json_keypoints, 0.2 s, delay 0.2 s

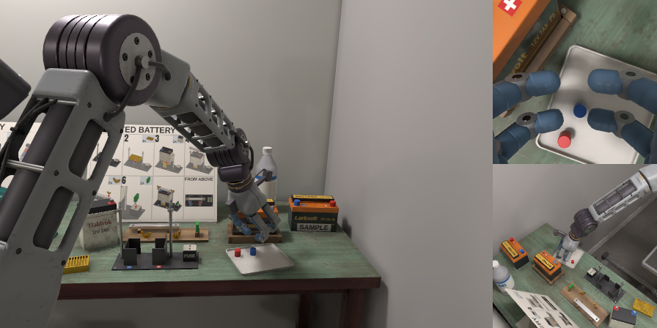R 700 564 53, 35 26 -90, 60 -80 0, 20, tips 18 -18 131, 18 18 131, -18 18 130, -18 -18 131. Camera 565 -303 454, 11 96 -25, 99 -10 4
{"arm": {"points": [658.2, 532.6, 161.5, 688.0, 579.8, 53.4, 712.0, 547.7, 53.4], "thumb": [18.4, -18.1, 130.6], "index": [18.4, 17.9, 130.8], "middle": [-18.4, 18.1, 130.5], "ring": [-18.4, -18.0, 130.8]}}

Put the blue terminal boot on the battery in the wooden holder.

{"arm": {"points": [659.5, 525.3, 142.8, 685.8, 574.6, 34.7, 712.1, 544.5, 34.7], "thumb": [18.4, -18.5, 131.1], "index": [18.4, 18.0, 130.7], "middle": [-18.4, 18.2, 130.9], "ring": [-18.4, -17.9, 130.7]}}
